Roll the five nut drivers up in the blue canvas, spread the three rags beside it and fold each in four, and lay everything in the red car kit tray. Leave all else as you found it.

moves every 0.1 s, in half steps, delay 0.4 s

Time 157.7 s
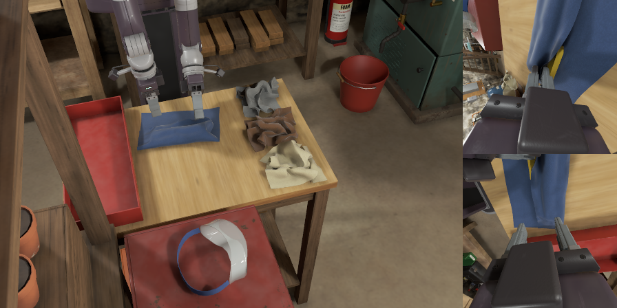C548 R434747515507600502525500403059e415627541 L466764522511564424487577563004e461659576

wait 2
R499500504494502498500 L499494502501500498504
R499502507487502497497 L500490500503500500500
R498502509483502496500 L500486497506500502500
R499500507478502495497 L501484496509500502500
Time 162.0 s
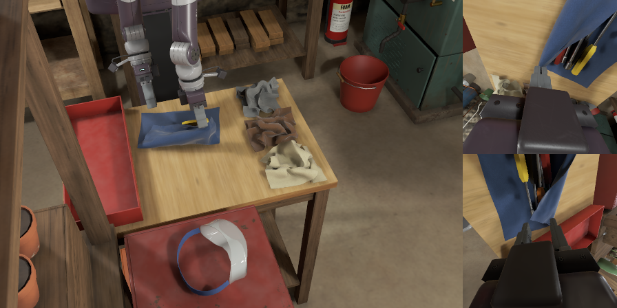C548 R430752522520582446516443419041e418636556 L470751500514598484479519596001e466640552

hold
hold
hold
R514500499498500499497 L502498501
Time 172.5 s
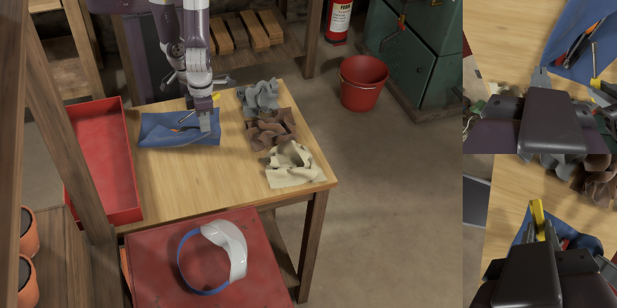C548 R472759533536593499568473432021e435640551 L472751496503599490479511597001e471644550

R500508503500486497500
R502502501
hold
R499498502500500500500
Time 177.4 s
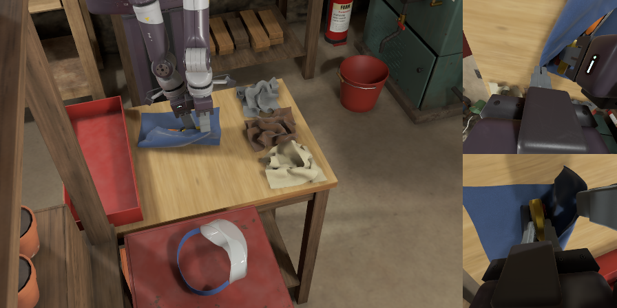C548 R462765507529593478513473405021e428648543 L472751496503599490479511597001e471644550

R499500502501498498503
R497500503500500500496
R499498504
R499498504500500500507
hold
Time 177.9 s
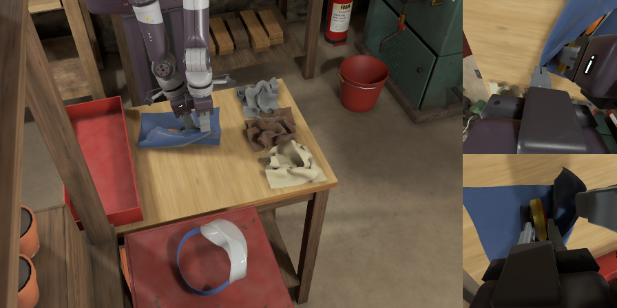C548 R462765507529593479514474405031e428647542 L472751496503599490479511597001e471643550

R499496504
R498488509497500500500
R497480510496500499500
R496474515496500499500
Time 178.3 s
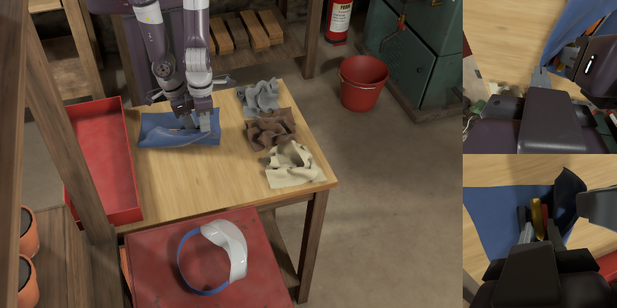C548 R462765507529593479514474404031e428648542 L472751496503599490479511597001e471643550

R493472518493500499500
R486470520490500499500
R476468522486502501500
R464468524482502503500
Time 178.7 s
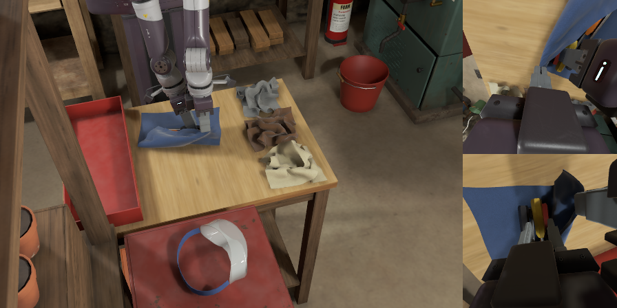C548 R461762508530593477514472405031e428646544 L472751496503599490479511597001e471643550

R456472528481504504500e465484554 Le501504498
R448478527481504504500
R447488526481504504500
R448496524481504504500
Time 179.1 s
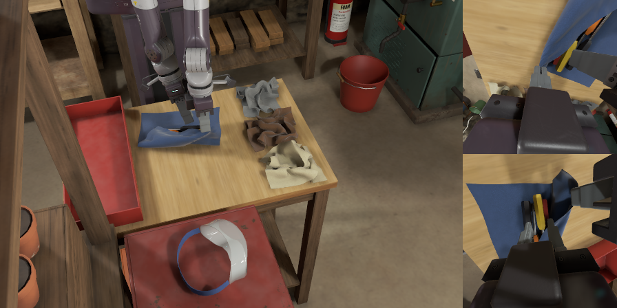C548 R458755512530590469513464408031e424641551 L472751496503599490479511597001e471644550

R447502526481504504500
R444506529480506502500
R443508530482506500500
R446508527483506501500
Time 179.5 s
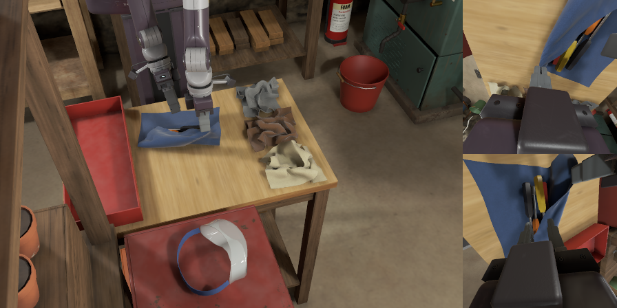C548 R448751517527585455512451414031e418637560 L472751497503599490479511597001e471644550

R452508522486504501500
R465508517489504501500
R477504512493504499500
R488502508
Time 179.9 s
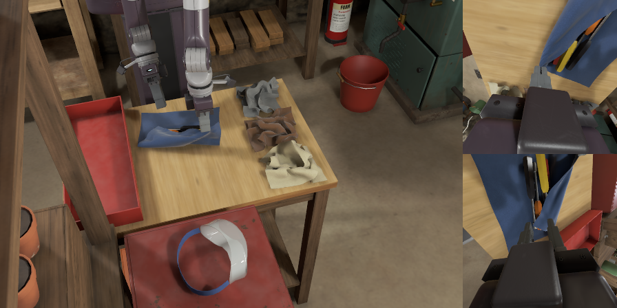C548 R436753523524579443509440421031e417638563 L472751496503599490479511597001e471644550

hold
hold
hold
hold
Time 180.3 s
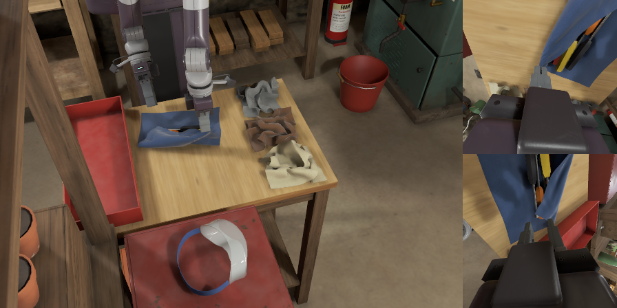C548 R430754526523574437507435425031e416642564 L472751496503599490479511597001e471644550

L498496509497502500500
L496494517493502499500
L492494525490504497500
L491496529487504497500
L493496530486506498500
L495496530487506497500
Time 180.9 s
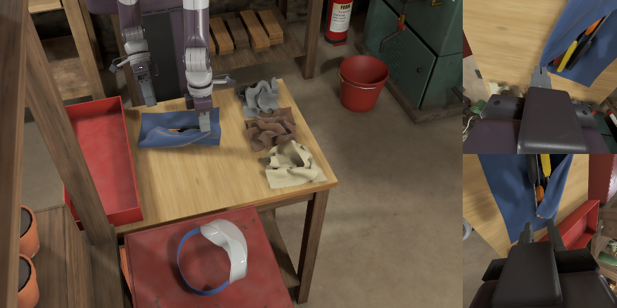C548 R429755526523575437507435425031e416643564 L472751497503599489480511597001e471643550

L496498526487504497500
L496500520488504498500
L494500519488504498500
L492502519488504498500
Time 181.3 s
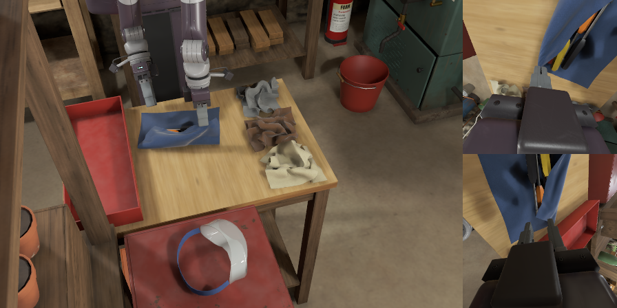C548 R429755526523575437507435425031e416643564 L471750502504598480483521596001e470636552

L493506523487502497500
L496512533487504497500
L496514536487504497500
L496516533484504497500
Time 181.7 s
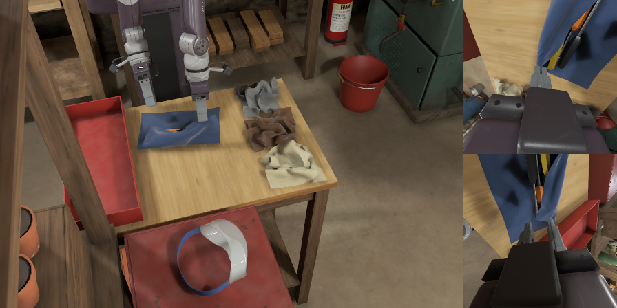C548 R429755526523575437507435425031e416643564 L470750506504596471487529595001e469633554

L497518531480504496500
L500518531483504496500e500542571
L502518528485502496500e498520530
L499518523484502497500e495508506
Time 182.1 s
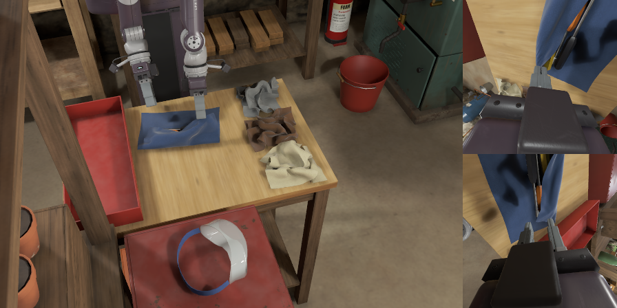C548 R429755526523575437507435425031e416643564 L468752510505592462490539592001e468639568

L494520519482502500500e493514505
L492522519480502499500e495520503
L494522519481502497500e494524500
L497520516483502499500e495524496
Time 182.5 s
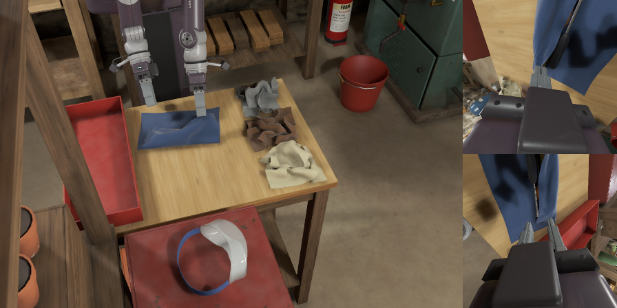C548 R429755526523575437507435425031e416643563 L469755516507586450493550586001e468648582

L500522513487502500500e496524489
L499524510488502498500e496526483
L501524508490500499500
L501522508490500499500
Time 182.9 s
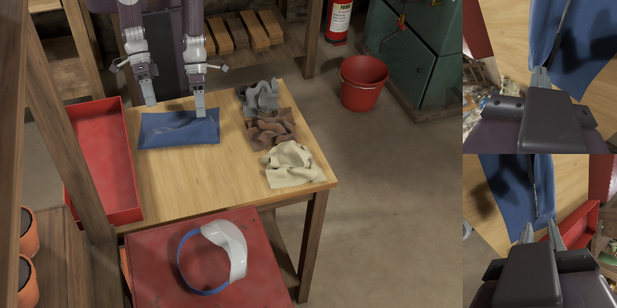C548 R429755526522575437507435425031e416643563 L467760519507579439495561579001e466651582

L501518508493500499500
L501512508496500499500
L500506503497500500500
L500502503
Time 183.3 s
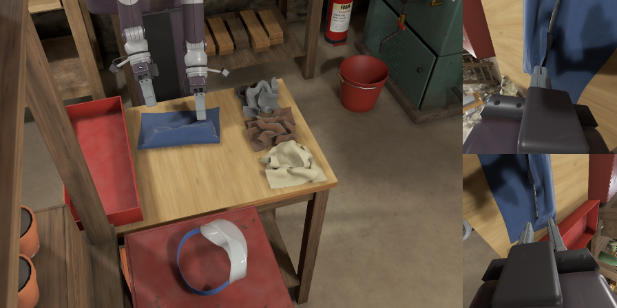C548 R429755526523575437507435425031e416643564 L467766521507573432496568573001e466657580

hold
hold
L499496502500500500510
L499494502
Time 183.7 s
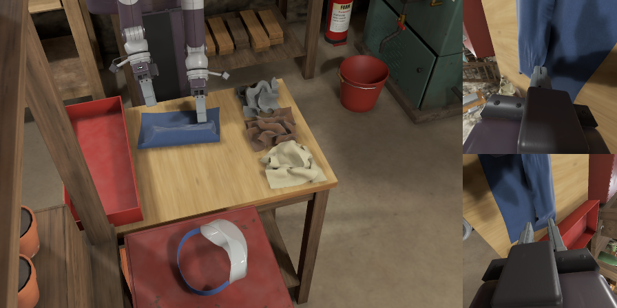C548 R429755526523575437507435425031e416643564 L468769522507571430496571571001e465661580

L500494503
L500492506
R500498503503498500500 L499490507
R502500504508498499500 L497488510503500500504
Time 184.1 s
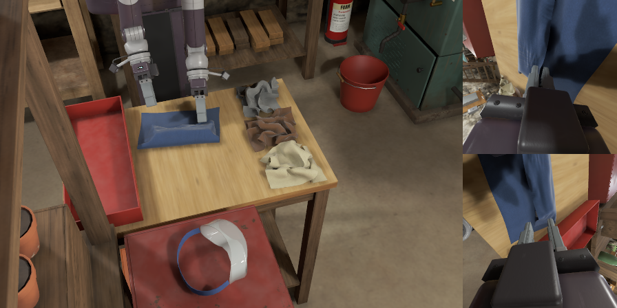C548 R429755526523575437507435425031e416643564 L468769522507571430496571571011e465661580

R502500504514500499500 L497486513507500501500
R502500504517500499500 L497484516509500502503
R503500505518500500500 L500484516510498501500
R504500508520500504500e493490496 L500486516514498502500e499470492
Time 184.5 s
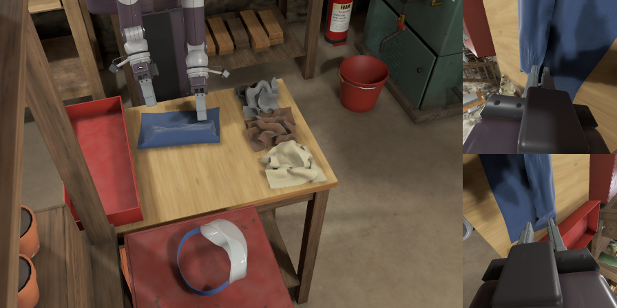C548 R430755526523576439507436424031e416642563 L468767523507571430496571571015e465660581

R505500510522500505500 L497486516518498500500
R505502510522502505500 L499488517523498498505
R504504511522502505500 L499488517527496499500
R504502511522502505500 L499488517528496498500
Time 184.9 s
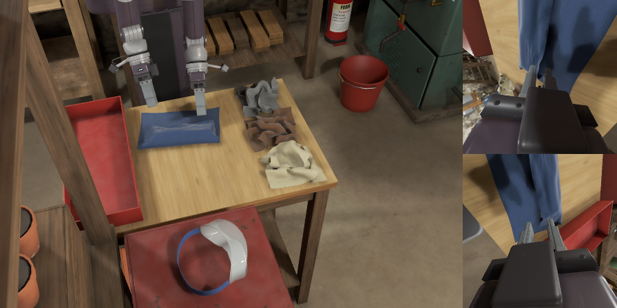C548 R430755527523583449507446416031e414639562 L467764527507576435495565576018e465654582

R504504511523500507500 L497490516528498498500
R504506508523500507500 L497494516530498499504
R504506508523502507500 L497498516531498500500
R505506510522504508500 L497500516531498500500
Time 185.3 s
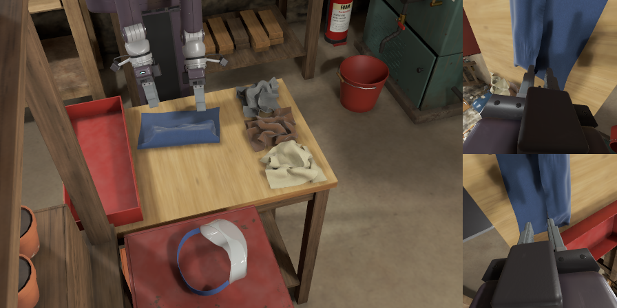C548 R431756529519591463508461408031e413636561 L467761530509586449494551586023e465647580

R505508510521502510500 L497500513528500500500
R505510510521502510500 L497502513528500500500
R504508508515502507500 L498502509520500501500
Re519498477 Le502500488
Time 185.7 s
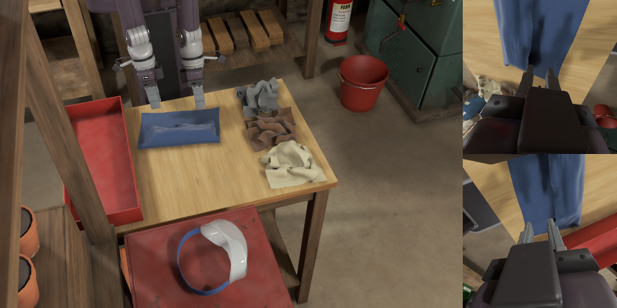C548 R432757530514597478509477403031e414635558 L466761533510595470493531595027e464640572

L500496500e504502514
Le503504524
Re505498494 Le504508529
Le506510536
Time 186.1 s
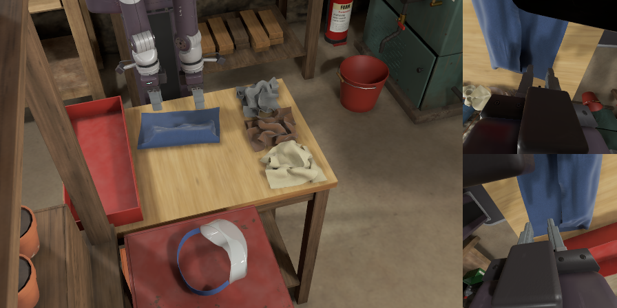C548 R433760532507599491508490401031e417636554 L466761535509599487493514599027e462637558

Le507512545
Le509514555
Le510518563
Le512522576
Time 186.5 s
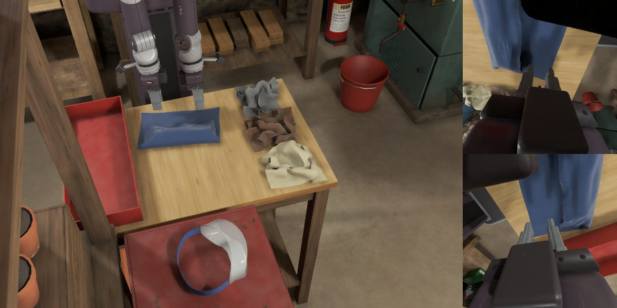C548 R433759532507599490508490401031e418635553 L466761535509599486493515599027e462637558

R500500503502500501500e509498489 L499498504503500500503e512524576
R502504504506500505500 L499500507512500502500
R502510507512500508500 L499504510520500504500
R500514506512500508500 L498510512520502507500e519526537
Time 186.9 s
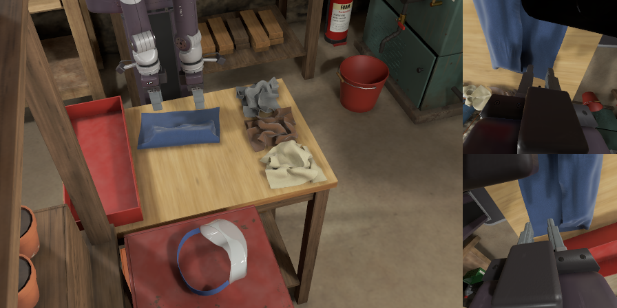C548 R433759532507599490508490401031e418635553 L466761535509599486493515599027e462637558

R500514506508500506500 L498512506514502509500
R498512509506500505500 L495506512511502512500
R500504503 L495502509507500514500
hold
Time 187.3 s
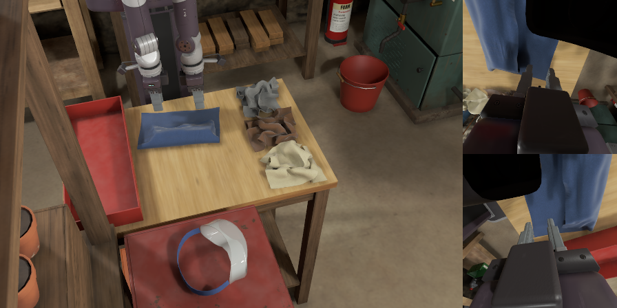C548 R433761532504600496509496400031e420636550 L466762536507600494493506600030e463636553

hold
hold
hold
R500504503 L499504502
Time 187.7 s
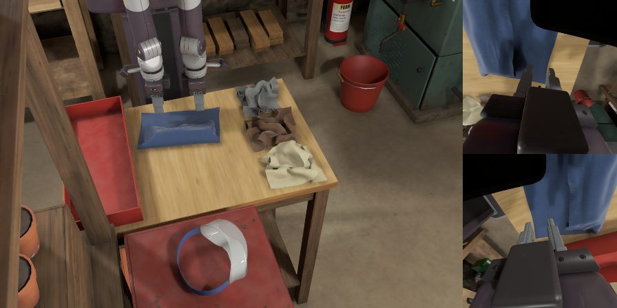C548 R433764533501600500509500400031e421639549 L466764537501600499492501600030e466639552

R500512503500502500500 L499512502498498499500
R500520500 L502518501
R500522500 L502522501
R500522500500502500500 L500524500
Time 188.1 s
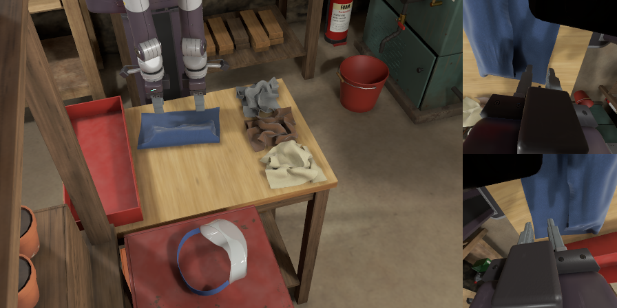C548 R433764533501600500509500400031e421639549 L466764537501600499493501600030e466639552

R499522502 L500522500500498500500
R499518502 L500518503
R500512503 L499512502
hold
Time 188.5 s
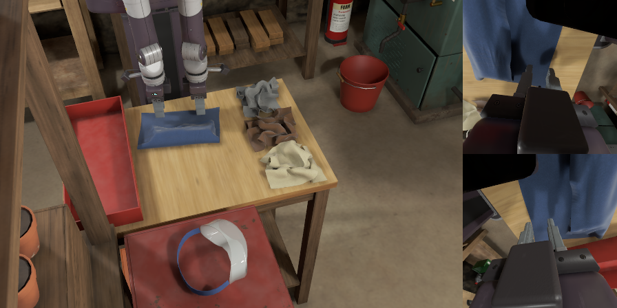C548 R433768533501600500508500400031e422643548 L466769537501600499492501600030e466642551

R500500500
hold
hold
hold
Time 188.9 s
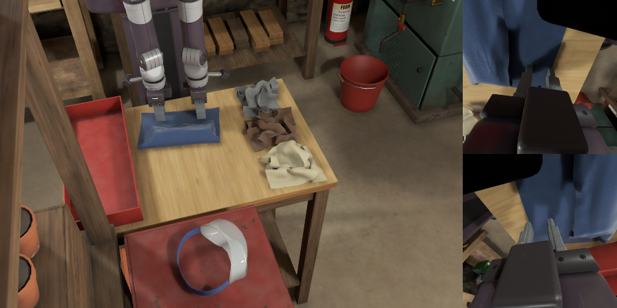C548 R433772533501600500507500400031e423647547 L466772536501600499491501600030e466647549

R500500503 L502500501
R500502503 L500502503
R499502502 L500504503
R499502502
R499504502500500500497
R499504502500500500495 L499504502500500500496
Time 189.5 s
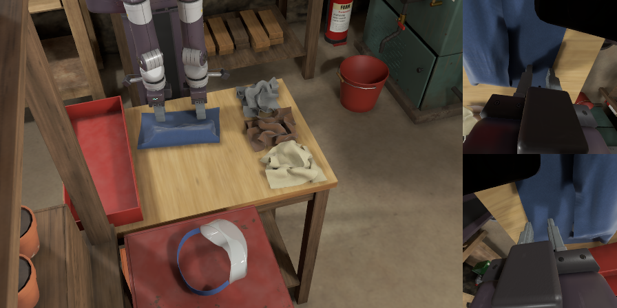C548 R433772533501600500507500400031e423647547 L466772536501600499491501600030e466647549

R500504500 L500504500
R498504499502500501495 L501502496498500499495
R500502497 L500502494
R500502497500500500496 L499502492500500500496
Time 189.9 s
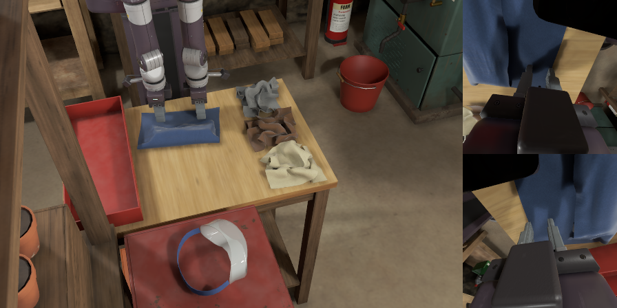C548 R433773533501600500507500400026e423648547 L466773536501600499491501600029e466647549

R500502494 L499502492
R500502494500500500496 L501502493500500500496
L501502493
R500502497500500500496 L501500493498500499496
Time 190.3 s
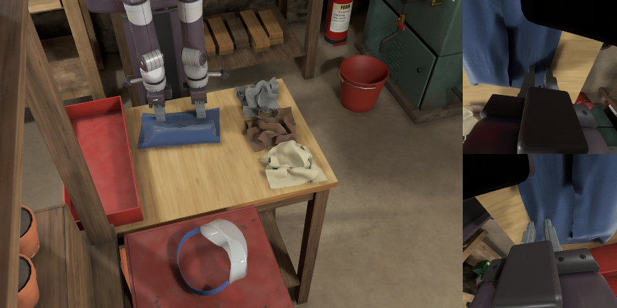C548 R433773532500600500507500400017e423648547 L466773536501600499491501600017e466647549

R501502496 L501502493
R501502496500500500497 L500502494499500502497
R500502494 L500502494
R500502494 L501502493498500499497
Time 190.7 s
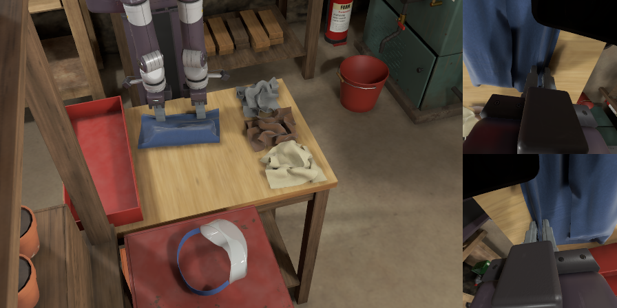C548 R433773531500600500507500400008e422648546 L466773535501600500491501600009e466647549

R501502496
R501502496500500500497 L501502496
hold
R500502500500500500504
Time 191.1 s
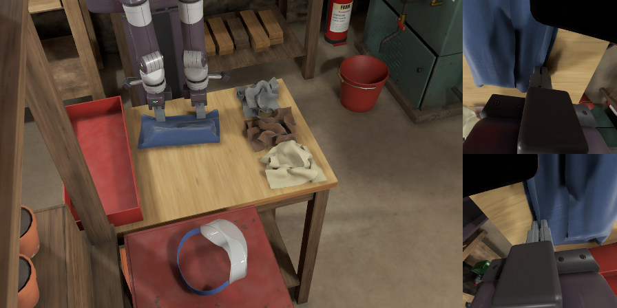C548 R433773530500600500507500400006e422648546 L466773534501600499491501600002e466648549

L500502500500500500504
hold
hold
hold
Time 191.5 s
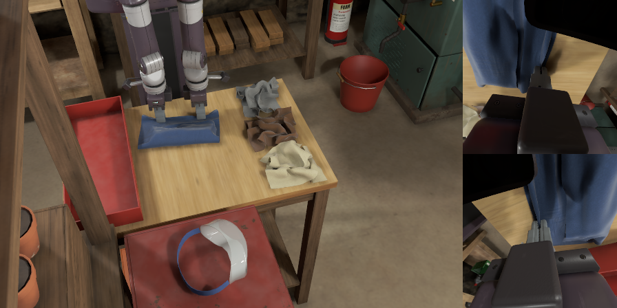C548 R433773529500600500507500400005e422649546 L466773533501600499491501600002e466648549

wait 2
R500494500 L500494500
R498486499 L498486499502500501500
R500476497 L500478497
R500472497 L501474496502500501500
R500476494 L500476494
